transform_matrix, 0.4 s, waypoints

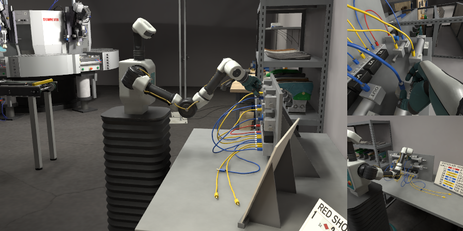R 679 -121 318, 72 -2 -69, 2 100 0, 13, tips 17 27 106, 18 67 108, 6 44 73, -10 40 66, -21 39 58. Base. Camera 634 -2028 651, -21 95 -22, 98 21 -1
matrix: -0.691 0.022 0.723 0.679 0.014 1.000 -0.017 -0.121 -0.723 -0.002 -0.691 0.318; gripper: 0.013; thumb: 0.017 0.027 0.106; index: 0.018 0.067 0.108; middle: 0.006 0.044 0.073; ring: -0.010 0.040 0.066; little: -0.021 0.039 0.058
base: 0.000 0.000 0.000

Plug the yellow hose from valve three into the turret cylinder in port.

matrix: -0.650 0.341 0.680 0.600 0.214 0.940 -0.267 -0.257 -0.730 -0.029 -0.683 0.336; thumb: 0.018 0.027 0.107; index: 0.017 0.067 0.108; middle: 0.006 0.044 0.075; little: -0.021 0.039 0.059
